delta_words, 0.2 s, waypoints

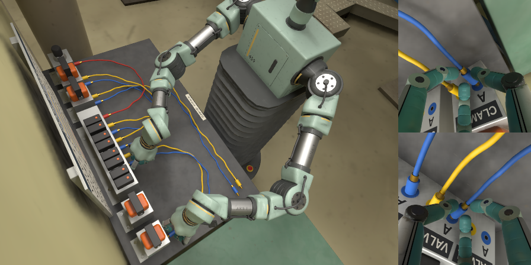R -104 904 345, -31 95 -11, 60 11 -79, 18, tips 0 -19 146, 15 9 146, -13 9 145. L 52 903 104, -26 95 -15, 45 -2 -89, 19, tips 0 18 146, 15 -9 146, -14 -9 146. Base. Camera 962, 13 87 47, 99 -15 0

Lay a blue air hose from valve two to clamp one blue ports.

R right 1 down 2 away 1 tipnear 4 ccw 1 tipleft 9 open 12t500499499i505502500m488503501 L right 1 down 3 tipnear 8 tipleft 7 open 11t500501498i505498500m491497501 B500500500
